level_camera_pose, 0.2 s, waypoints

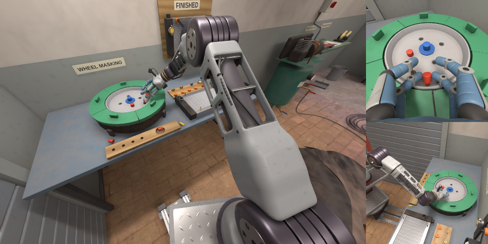R -232 417 654, -81 58 -11, -13 1 99, 34, tips 18 -25 147, 18 25 147, -18 17 147, -18 -17 147. Base. Camera 551, 0 72 69, 100 0 0
R442604413419558489487501599034t500500500i500500500m500500500r500500500 B500500500

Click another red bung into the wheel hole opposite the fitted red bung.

R444603414419558489487501599034m500496499r500504499
